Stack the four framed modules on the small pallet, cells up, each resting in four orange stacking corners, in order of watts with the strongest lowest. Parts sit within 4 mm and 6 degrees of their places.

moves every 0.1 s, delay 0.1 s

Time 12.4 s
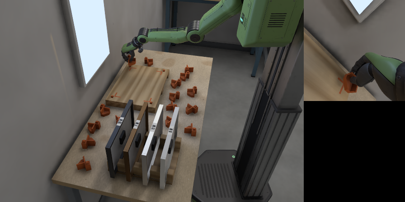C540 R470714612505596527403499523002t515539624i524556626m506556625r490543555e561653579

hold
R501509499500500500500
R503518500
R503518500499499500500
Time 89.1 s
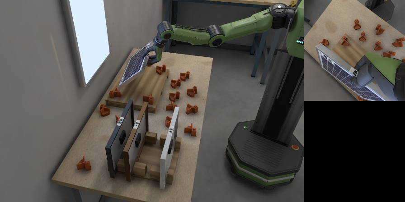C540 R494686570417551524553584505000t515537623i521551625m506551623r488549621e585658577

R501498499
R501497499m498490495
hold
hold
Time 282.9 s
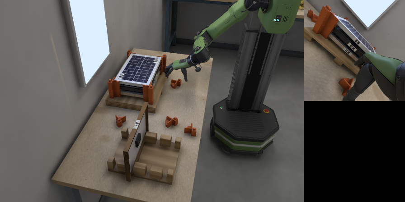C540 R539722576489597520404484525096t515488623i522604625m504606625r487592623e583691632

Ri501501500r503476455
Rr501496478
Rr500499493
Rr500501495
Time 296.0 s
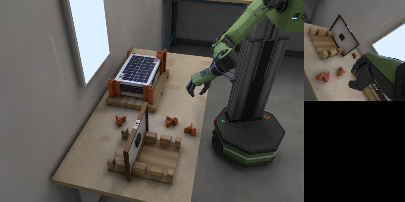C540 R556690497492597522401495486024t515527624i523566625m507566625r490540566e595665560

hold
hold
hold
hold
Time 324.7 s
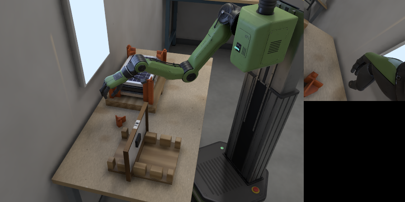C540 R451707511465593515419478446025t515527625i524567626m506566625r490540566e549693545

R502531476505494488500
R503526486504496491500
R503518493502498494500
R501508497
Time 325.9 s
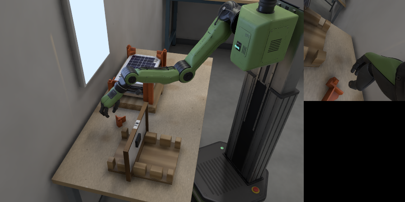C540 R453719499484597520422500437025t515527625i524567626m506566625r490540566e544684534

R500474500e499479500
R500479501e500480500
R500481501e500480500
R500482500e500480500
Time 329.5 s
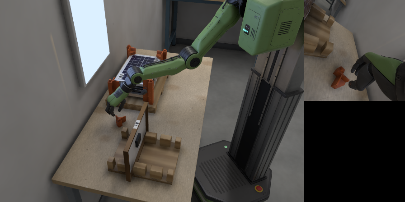C540 R459725505485597520421500439025t515527625i524567626m506566625r490540566e551668539

hold
R500496500e500496500
R500493500e500492500
R500492500e500492500
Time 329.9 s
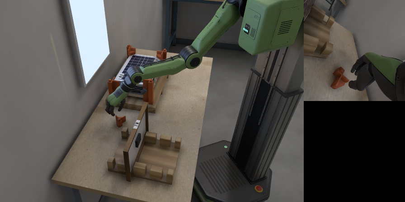C540 R459723505485597520421500438025t515527625i524567626m506566625r490540566e551668539

hold
hold
hold
hold
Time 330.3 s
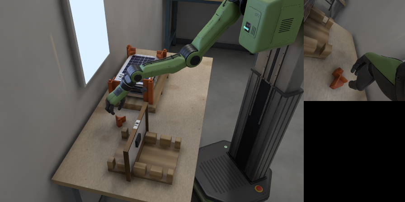C540 R459722505485597520421500438025t515527625i524567626m506566625r490540566e551666539

R501512501
R501523501
R500525501
R500520500
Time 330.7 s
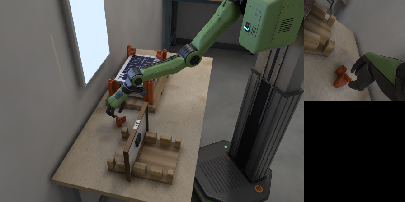C540 R459729505485597520421500439025t515527625i524567626m506566625r490540566e550665539

R500512500
hold
hold
hold
R500501500
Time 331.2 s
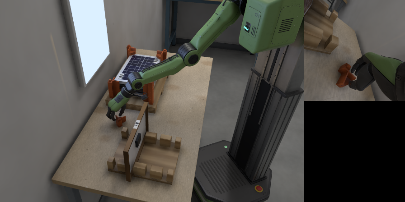C540 R459733506485597520421500439025t515527625i524567626m506566625r490540566e549663538

hold
hold
R501500499t500505500i500494500m500496500
R501501499t500506500m500495500
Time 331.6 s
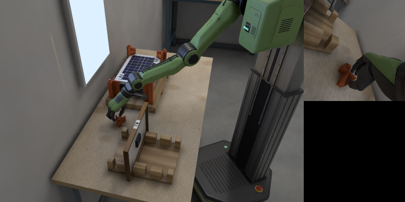C540 R459733506485597520421500439024t515527625i524566626m506566625r490540566e549663538

Rt500506500i500493500m500495500
R500501500t500505500i500493500m500495500
R500501500t500505500i500493500m500495500
R500501500t500505500i500493499m500495500
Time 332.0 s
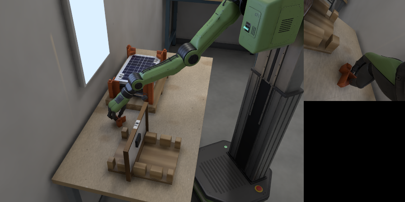C540 R459734505485597520421500438009t515534625i524557626m506560625r490540566e549663538

R500501500t500505500i500494499m500495500
R500502500t500500499i499498500m500495500
Rt501505498i499497499m500498499
Rt502514495i498494497m499496497r500500498
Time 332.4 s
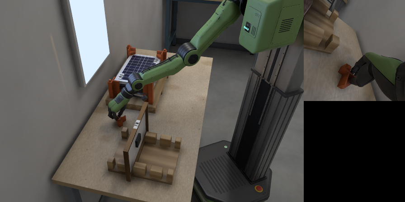C540 R459734505484597520421500438004t514535625i524554626m507555626r490540566e548663538

Rt503521493i498491496m499493496r500500497
R500499500t503523492i497489496m499492496
R500493500r500500497
R499485501t503520492i497488495m499491495r500500497
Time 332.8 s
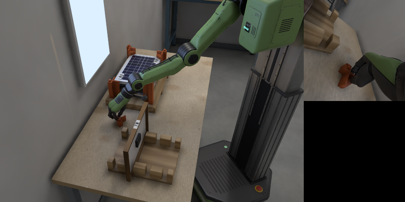C540 R459734505485597520421500438002t514538624i524554626m506555625r490540563e548663538

R497477509500503500500
R494470520500506499500r500500497
R491466533500510498500
R490463542499514498500
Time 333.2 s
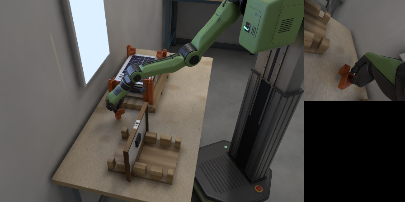C540 R458723511487597521417501444002t514537624i524553626m505555625r490540559e550666541

R495458543498517497500t503521492i497490496m500492496r500501498
R503453539496520496500
R516451531493522496500
R528453526493523496500r500501499
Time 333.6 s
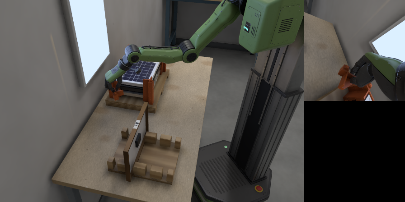C540 R457703529497598518405502468002t514537624i524553626m505555625r490541557e550667551

R535465532496521495500
R535477541500519495500
R529487549504516497500i497489495r500501499
R522493552507512498500
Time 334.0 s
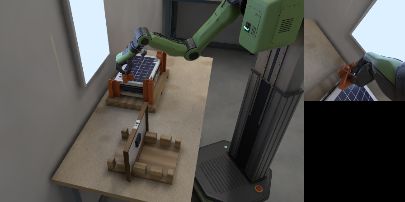C540 R472690544506599513400506498002t514537624i524553626m505555625r490542556e554671563

R516496548508509498500
R510497541508507499500
R506499531506505499500
R504501522505503499500
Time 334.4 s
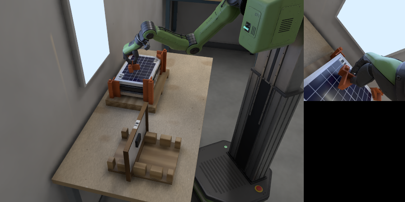C540 R479688564509597523401507512002t514537624i524553625m505555625r490543556e558670578

R502500512
hold
hold
hold
B504500505
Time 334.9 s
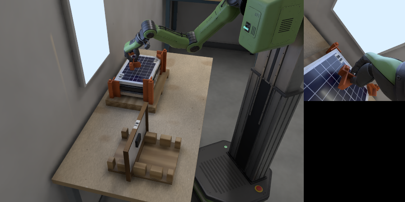C540 R480688568511596526401507514002t514537624i524553625m505555625r490543556e559670582

B514500518
R499501499 B526501533
B530501541
R496502496 B524501533
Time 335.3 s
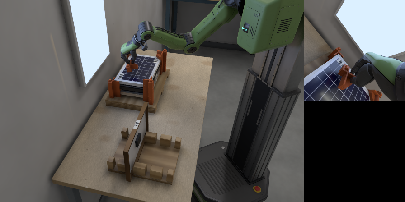C540 R473687559509596526401507509002t514537624i524553625m505555625r490543556e551670576

B511500517
R506496504
hold
R502499501
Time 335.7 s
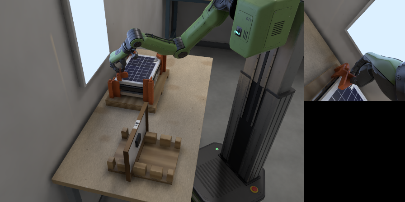C540 R463689545508596527400508503002t514537624i524553625m505555625r490543556e542670568

hold
hold
hold
hold
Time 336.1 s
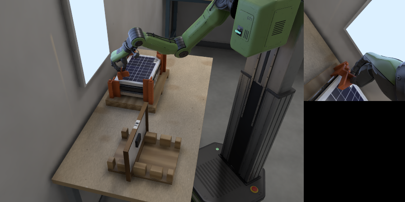C540 R465688546508596527400507503002t514537624i524553625m505555625r490543556e542670569

hold
hold
R495498500499503501500
R492494502497506503500
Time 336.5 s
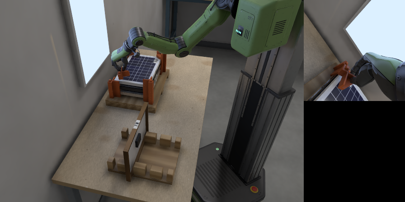C540 R465688547508596527400507504002t514537624i524553625m505555625r490543556e543670569

R488493504495509505500
R484493505493512507500
R482491506492513508500t502521492m500493497
R483490506492513507500
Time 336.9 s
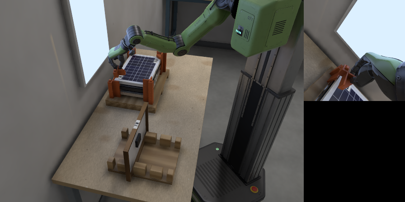C540 R460686548504598519401501516002t514537624i524553625m505555625r490543556e540668570

R486493505493511506500
R490497504495508505500
R495500503
R498501501
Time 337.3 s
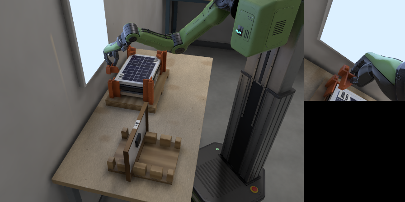C540 R453683550497600508406495533002t513537624i524553625m506555625r490543556e538665571

R500501500500500500500
hold
hold
hold
hold
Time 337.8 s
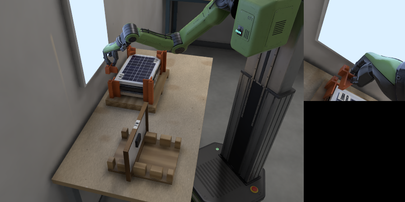C540 R453683550497600508406494533002t513537624i524553625m506555625r490543556e538665571

R503510500499501499500
R506519500498502498500
R505522500
R502519500499500500500
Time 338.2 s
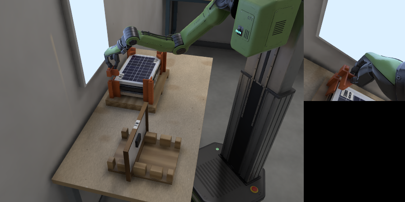C540 R454689550499600506406496535002t513537624i524553625m506555625r490543556e539667571

R500515500499500500500
R499510500
R499508499499500500500
R499507499
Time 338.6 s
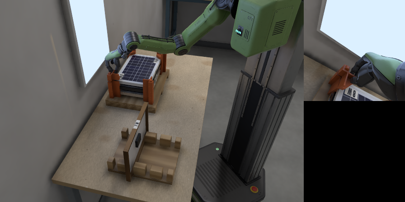C540 R454695550499600505406497535002t513537624i524553625m506555625r490543556e542668571

R500504499
hold
hold
R500501500
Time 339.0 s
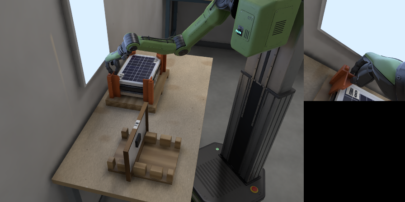C540 R454696550499600504406497535002t513537624i524553625m506555625r490543556e542669571

Rt503519494
Rt501508497i499495498m500497498
R500500500t500499500i500501500m500501500
R500499500t500498500i500502500m500502500
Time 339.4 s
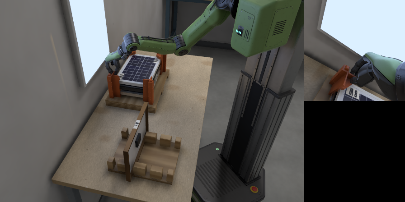C540 R454696550499600504406497535003t513537625i524553625m506556625r490543556e542669571

R500498500t500497500i500503500m500503500
R500493499t500497500i500504500m500504500
R500486499501500500500t500492500i500511500m500509500r500499503
R507481500501501500500t501493500r500498506
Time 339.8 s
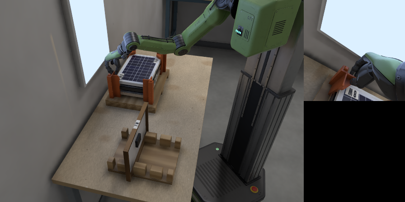C540 R454694550499600505406497535010t513533625i524558626m506560625r490543556e542668571

R516478500501502500500r500497507
R524479500501502500500r500499506
R528482500501501500500t501500500m501500500r500500504
R526488500501501500500r500500503
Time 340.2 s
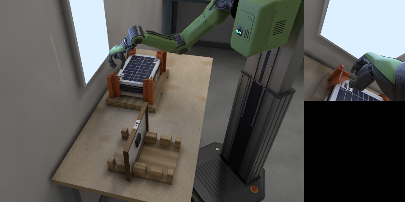C540 R462685550498600507407496537024t514527625i524566626m506566625r490540564e542668574

R520494500
R511497499500501500500
hold
hold
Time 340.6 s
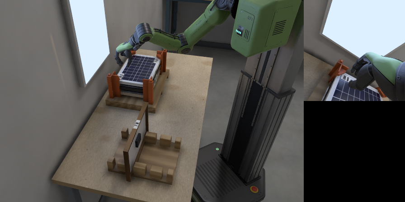C540 R469682550498600507408495539024t515527625i524566626m507566625r490540566e546669577

hold
Rt500498501i500503501m500501501
Rt500488502i500514503m500509502r500499508
Rt500474501i499528501m499522502r499505532
Rt500467498i497530498m498533500r497535553
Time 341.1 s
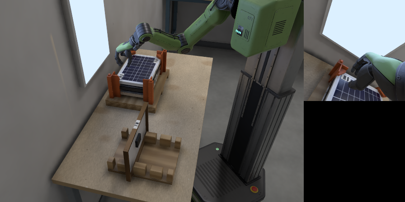C540 R469682550498600507408496539031t515524626i524571627m507569626r490540568e546669577

Rt500473497i497524496m498525500r494563544
Rt500484497i498513497m498518498r497558521
Rr502527503
Rr502512498
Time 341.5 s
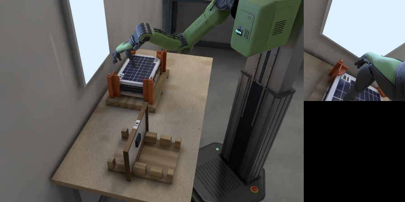C540 R469682550498600507408496539096t515490624i521605625m505602627r485594623e546669577

hold
Rr500506499 B500500504
B500500514
B500500527
